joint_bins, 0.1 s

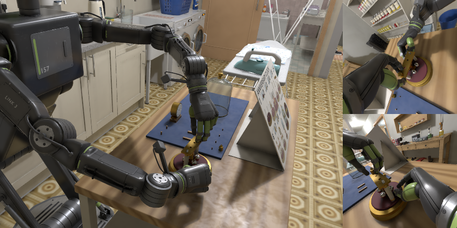R joints 58 7 -34 24 108 -61 -35, 635 -13 44, -25 80 -54, 88 42 21, 0, tips 18 38 124, 16 57 126, 6 44 75, -10 40 66, -21 39 59. L joints 87 28 -93 76 86 -49 3, 602 67 113, 0 1 -100, -70 71 1, 24, tips 16 -28 124, 23 -68 125, 6 -66 125, -10 -40 61, -22 -40 56. Torso joints 440. Base. Camera 814 -676 596, -34 81 -47, 91 41 6

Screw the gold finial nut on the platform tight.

128 129 128 130 128 128 129 23 127 129 128 128 128 128 128 128 128 128 128 128 128 128 128 125 127 134 136 100 114 172 67 128 128 128 128 128 128 128 128 128 128 128 128 128 128 129 127 128 128 128
